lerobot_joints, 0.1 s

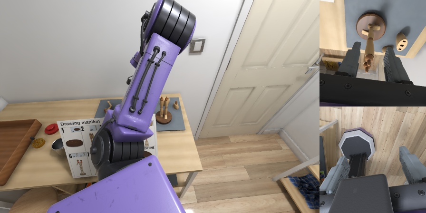R joints 170 -18 -20 112 45 -78 -5, 435 -301 371, 0 0 -100, 0 -100 0, 94. L joints 141 13 -63 109 73 -64 -108, 321 584 220, 23 -9 -97, 43 90 2, 44. Torso joints 825. Base. Head 62 47. Camera 87 70 722, 32 61 -73, 88 -47 0
{"right_j1.pos": 169.7, "right_j2.pos": -18.2, "right_j3.pos": -20.0, "right_j4.pos": 111.7, "right_j5.pos": 44.6, "right_j6.pos": -78.0, "right_j7.pos": -5.1, "right_grip.pos": 100, "left_j1.pos": 141.5, "left_j2.pos": 13.4, "left_j3.pos": -63.4, "left_j4.pos": 109.4, "left_j5.pos": 73.2, "left_j6.pos": -63.6, "left_j7.pos": -108.0, "left_grip.pos": 47, "t1.pos": 825.3, "forward.pos": 0.0, "left.pos": 0.0, "turn_left.pos": 0.0, "pan.pos": 62.0, "tilt.pos": 46.6}

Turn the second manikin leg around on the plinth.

{"right_j1.pos": 169.7, "right_j2.pos": -18.2, "right_j3.pos": -20.0, "right_j4.pos": 111.6, "right_j5.pos": 44.6, "right_j6.pos": -78.2, "right_j7.pos": -5.0, "right_grip.pos": 100, "left_j1.pos": 134.1, "left_j2.pos": 3.3, "left_j3.pos": -60.7, "left_j4.pos": 105.8, "left_j5.pos": 68.3, "left_j6.pos": -66.1, "left_j7.pos": -93.9, "left_grip.pos": 47, "t1.pos": 824.9, "forward.pos": 0.0, "left.pos": 0.0, "turn_left.pos": 0.0, "pan.pos": 62.0, "tilt.pos": 46.5}
